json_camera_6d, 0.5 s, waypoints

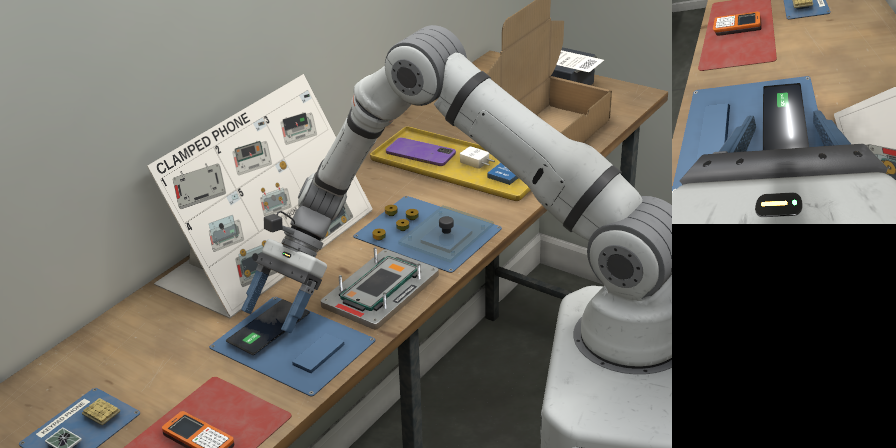R -115 156 1911, -41 91 -7, -76 -30 57, 84. Base. Camera 1175, -7 -84 -53
{"arm": {"position": [-0.115, 0.156, 1.911], "rotation": [-0.501, -0.291, -0.815, -0.762, -0.300, 0.574], "gripper": 0.084}, "base": [0.000, 0.000, 0.000]}

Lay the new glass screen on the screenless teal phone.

{"arm": {"position": [-0.116, 0.162, 1.912], "rotation": [-0.503, -0.289, -0.815, -0.760, -0.303, 0.576], "gripper": 0.061}, "base": [0.000, 0.000, 0.000]}
